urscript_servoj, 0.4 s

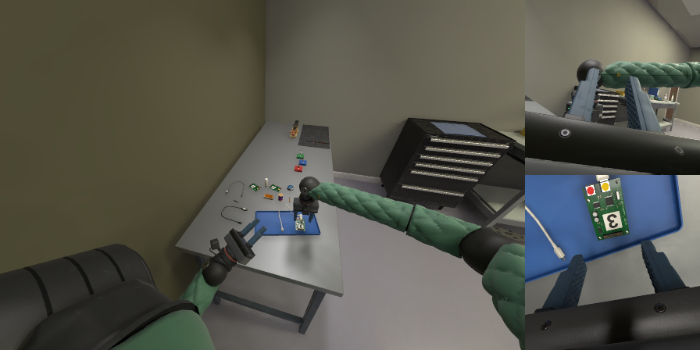R joints 74 11 -97 86 -105 79 55, 729 167 94, -1 1 -100, 39 -92 -1, 62. L joints -35 8 9 138 139 -28 60, 460 252 286, 79 -36 49, -41 -91 -1, 31. Torso joints 861. Camera 135 47 785, 69 41 -59, 51 -86 0
servoj([1.2875, 0.1862, -1.6855, 1.5026, -1.8380, 1.3829, 0.9596]) # right
rq_move(112) # right
servoj([-0.6038, 0.1314, 0.1501, 2.4135, 2.4301, -0.4824, 1.0557]) # left
rq_move(184) # left
set_torso([0.861])

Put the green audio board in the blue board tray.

servoj([1.3518, 0.2000, -1.6378, 1.5573, -1.7794, 1.4542, 0.9789]) # right
